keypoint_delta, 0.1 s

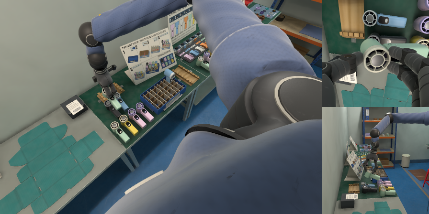R -316 685 576, -17 98 13, 68 21 -70, 41, tips 0 -32 176, 15 32 178, -15 32 178. Base. Camera 1718, 0 83 55, 100 0 0

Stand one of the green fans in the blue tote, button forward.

R559484511488488509465494531t500522493i500482495m500481495 B500500500
